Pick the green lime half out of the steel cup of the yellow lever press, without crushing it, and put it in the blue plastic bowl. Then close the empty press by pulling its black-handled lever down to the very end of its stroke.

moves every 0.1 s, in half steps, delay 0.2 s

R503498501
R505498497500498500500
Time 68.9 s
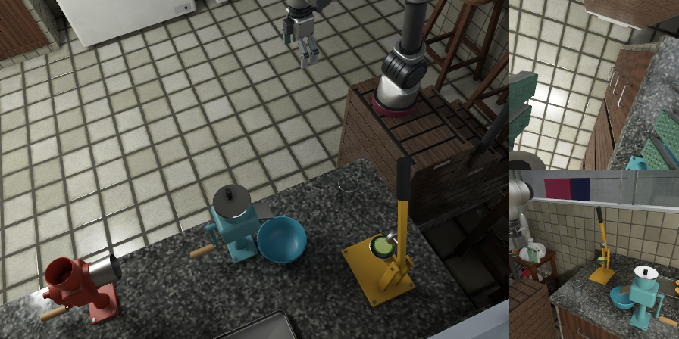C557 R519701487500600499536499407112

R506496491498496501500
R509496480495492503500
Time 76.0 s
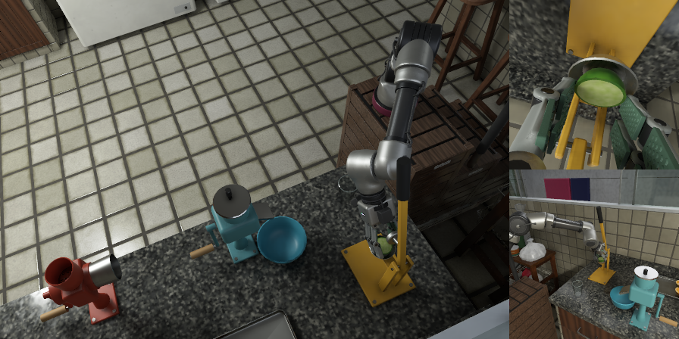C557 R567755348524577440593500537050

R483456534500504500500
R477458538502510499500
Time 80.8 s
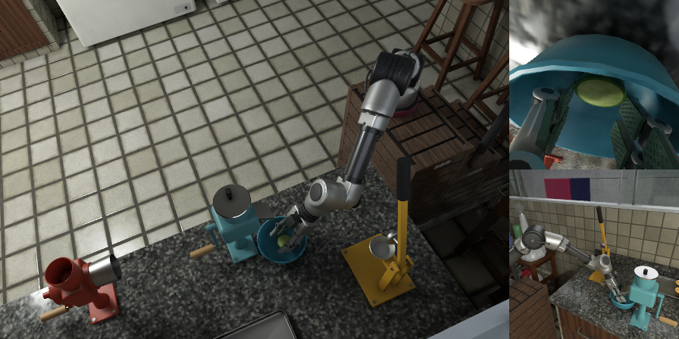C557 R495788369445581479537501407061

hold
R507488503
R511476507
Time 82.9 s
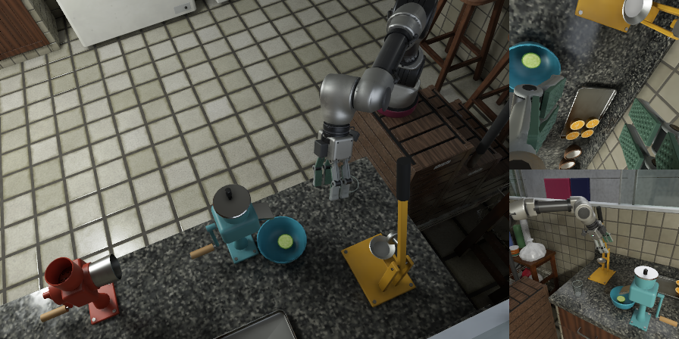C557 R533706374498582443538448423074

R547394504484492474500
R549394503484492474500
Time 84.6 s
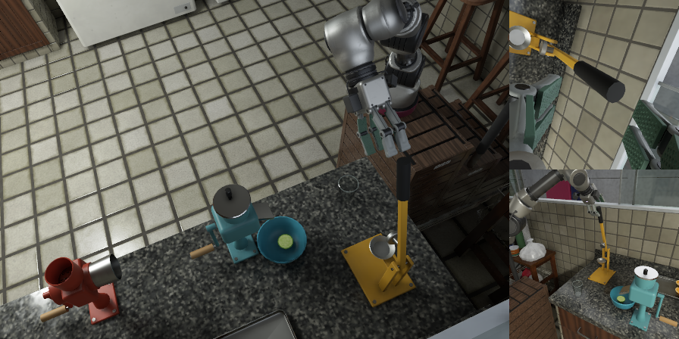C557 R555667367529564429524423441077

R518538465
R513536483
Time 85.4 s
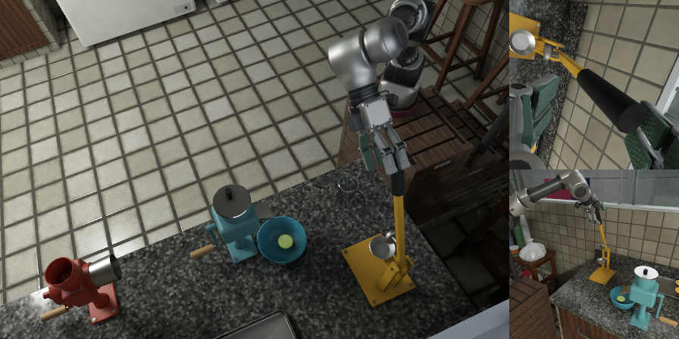C557 R555680370528566430523425438080

R467570587513500506500
R469576583513500506500
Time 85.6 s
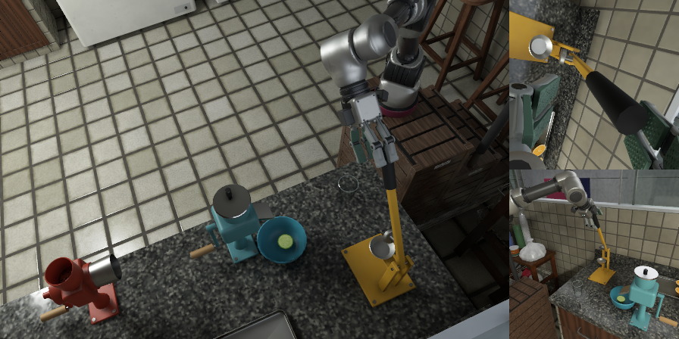C557 R551687380527569433525427436079

R470578580513500506500
R471584575513498506500
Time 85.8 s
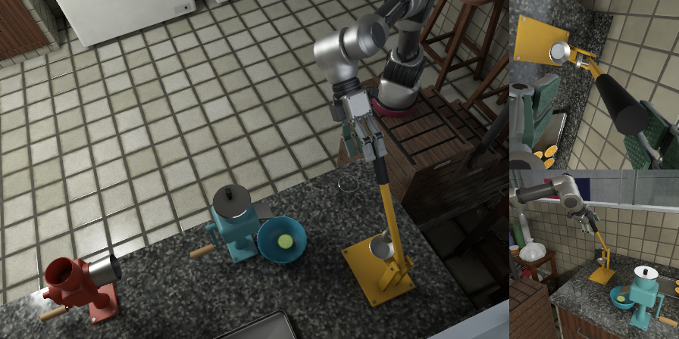C557 R548692386526571434525429434079

R472588572514498508500
R476594567516500507500
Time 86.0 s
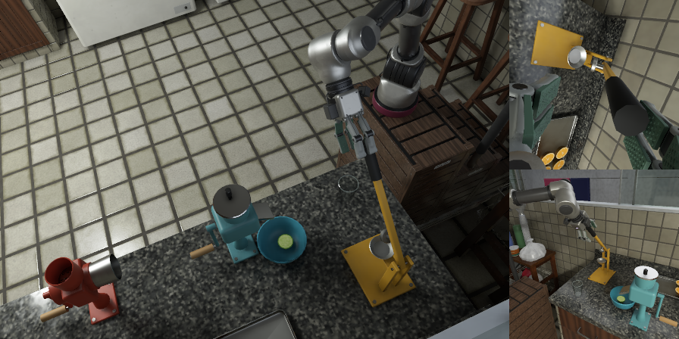C557 R545700394525573436526431432079

R477598561516500507500
R481602552516498507500
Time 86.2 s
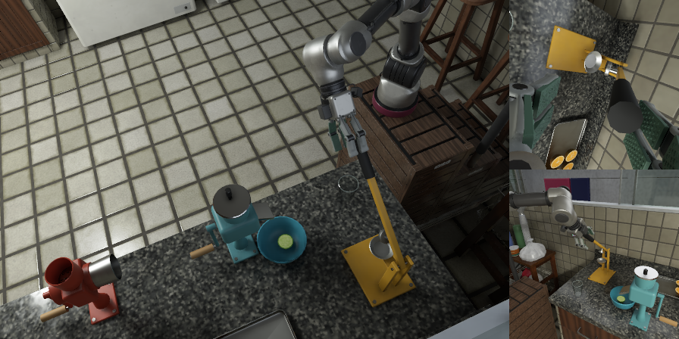C557 R543708400524575438527434430079

R483606546517498508500
R486610539519500507500
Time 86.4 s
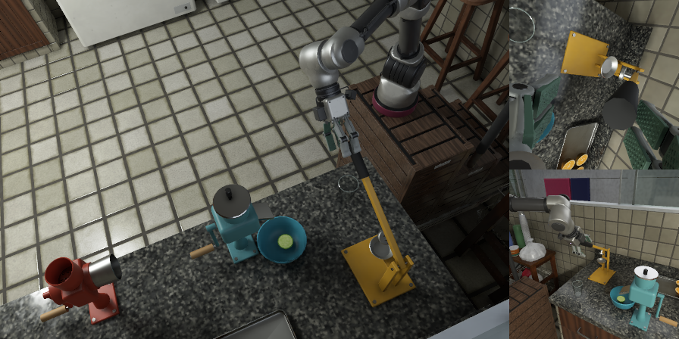C557 R540719407524577441528436428079

R489612532519500507500
R493610523517500508500
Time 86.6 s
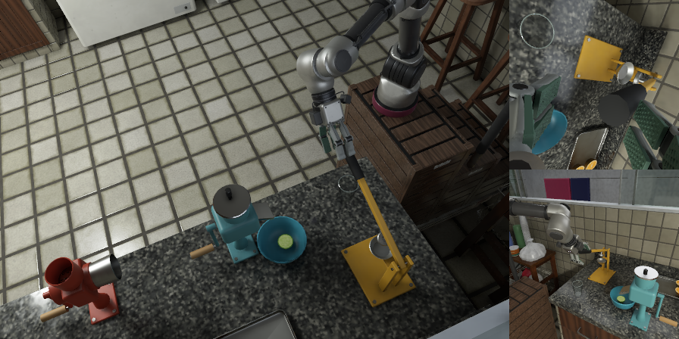C557 R539727410523579443529439426079

R496604517517500508500
R499590510516500507500
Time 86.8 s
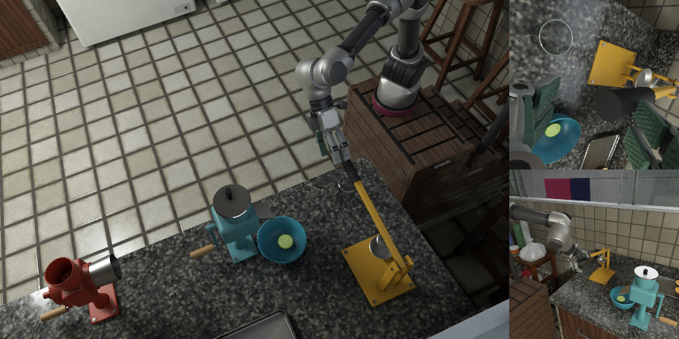C557 R538737413522581446529442424078

R502576503514500508500
R503556501
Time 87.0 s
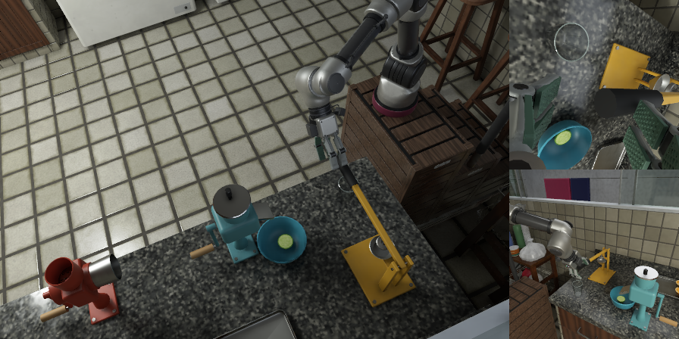C557 R537747414521583449530445422078

R503540501510500505500
R503526501
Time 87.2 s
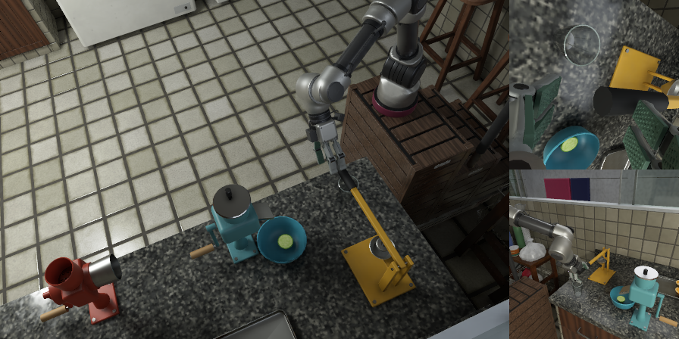C557 R537751414520584450531446421078

hold
hold
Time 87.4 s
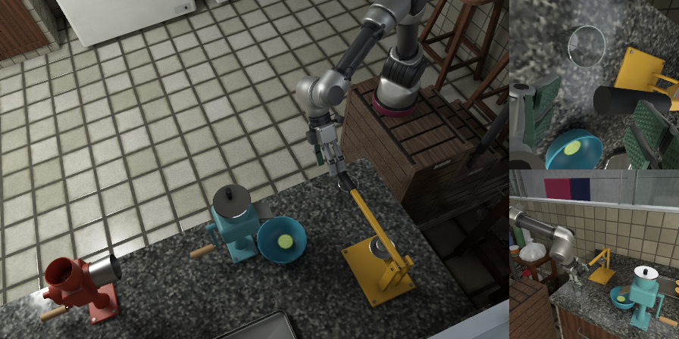C557 R537752414520585451531447421078

hold
R503518498
R503522498
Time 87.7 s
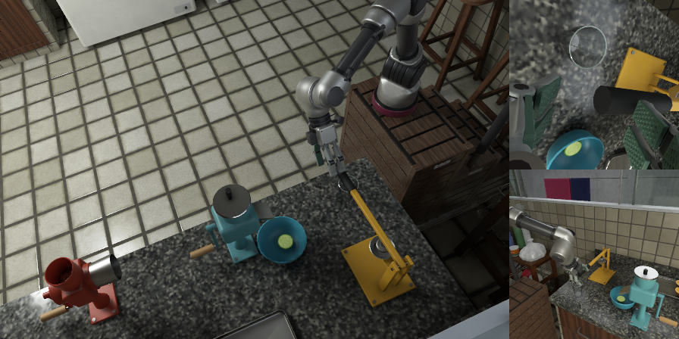C557 R537752414520585451531447421078

R503524498
R504522500508500505500
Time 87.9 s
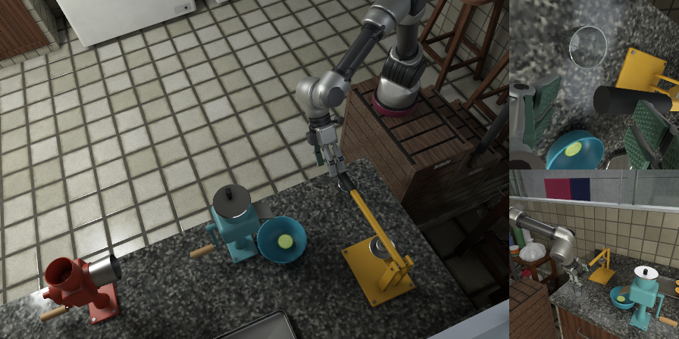C557 R537753414520585451531447421078

R504522500
R503524498
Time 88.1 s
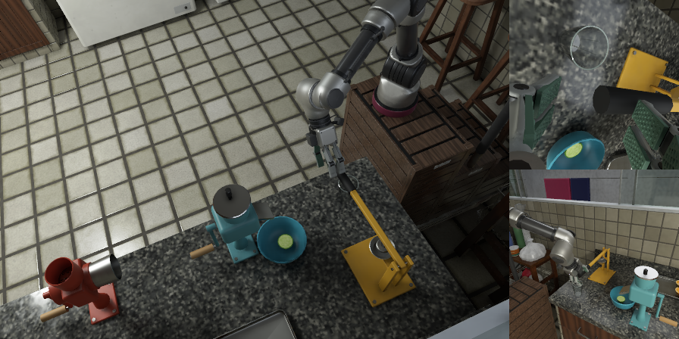C557 R537754414520585451531448421078

R503524498
R504526500
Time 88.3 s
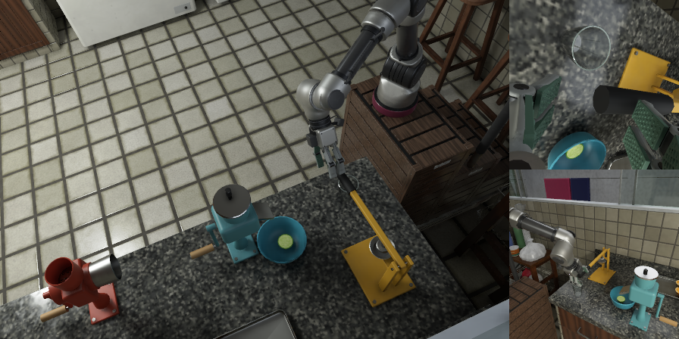C557 R537754414520585451531448421078

R504530500509500504500
R502498499500500500506
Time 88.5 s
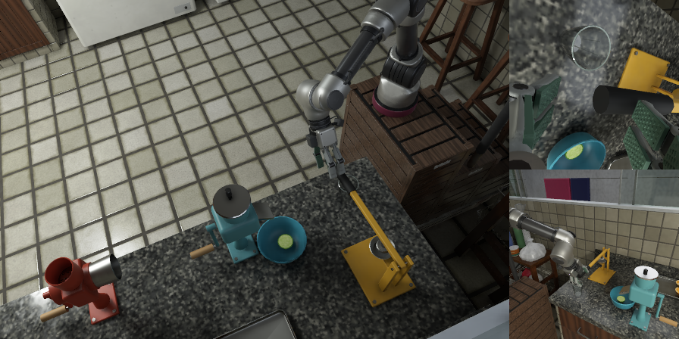C557 R537755414520585451531447421079

R502496499
hold
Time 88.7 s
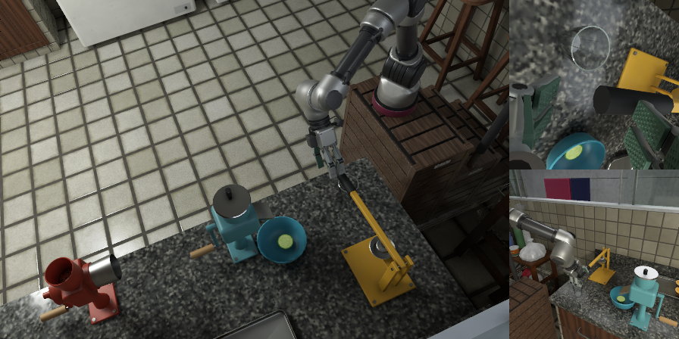C557 R537754414521584450530446422076

hold
hold
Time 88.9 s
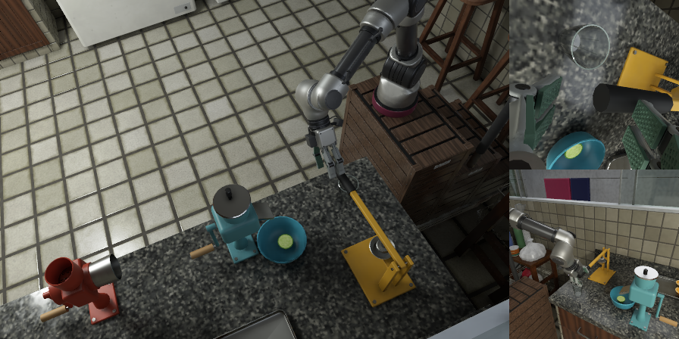C557 R537754414520584450531446421076

R503500501503500501510
R502496503503500501503
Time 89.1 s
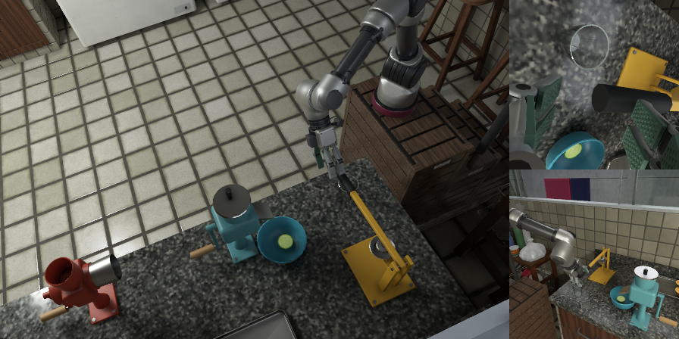C557 R537754414520584450531446421076

R501488506
R499472510501500502512
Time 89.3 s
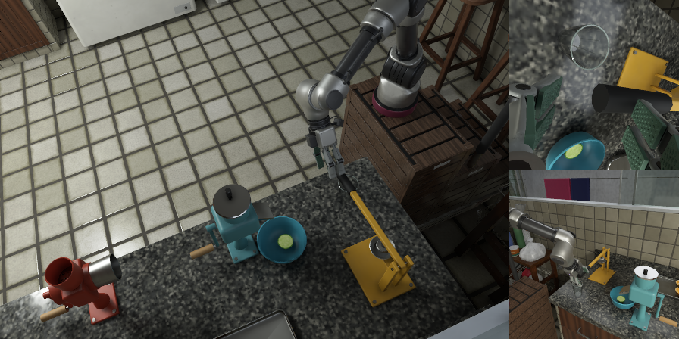C557 R537754414520585451531447421076

R494450518
R491432527500500500520
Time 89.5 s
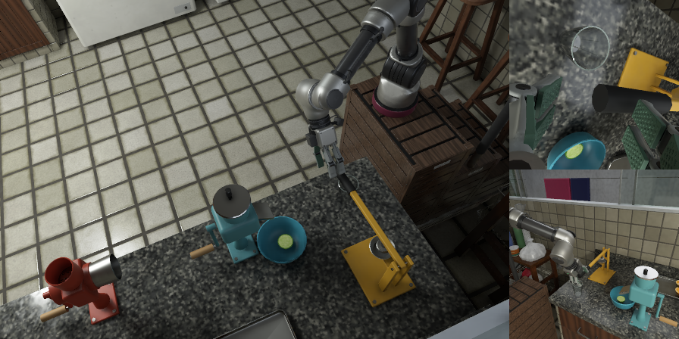C557 R537751415520585451531447421079

R487420536
R486416539500500500513
